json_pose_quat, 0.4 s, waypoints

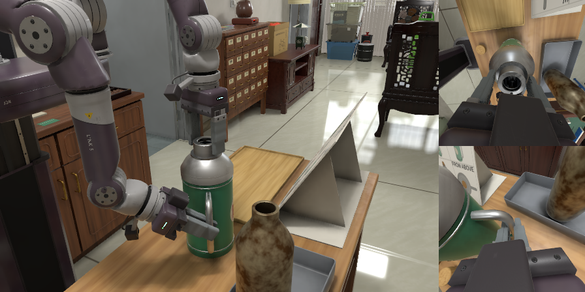R 513 37 113, 62 54 -57, 64 -77 -3, 13. L 460 122 263, 1 0 -100, 96 -29 1, 66. Base. Camera 838 -469 565, -46 79 -40, 87 49 -3
{"right": {"position": [0.513, 0.037, 0.113], "rotation": [0.169, -0.836, -0.295, -0.430], "gripper": 0.013}, "left": {"position": [0.460, 0.122, 0.263], "rotation": [0.002, 0.803, 0.595, 0.002], "gripper": 0.066}, "base": [0.000, 0.000, 0.000]}

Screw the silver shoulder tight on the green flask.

{"right": {"rotation": [0.160, -0.838, -0.296, -0.430], "gripper": 0.000}, "left": {"rotation": [0.002, 0.708, 0.707, 0.005]}, "base": [0.000, 0.000, 0.001]}
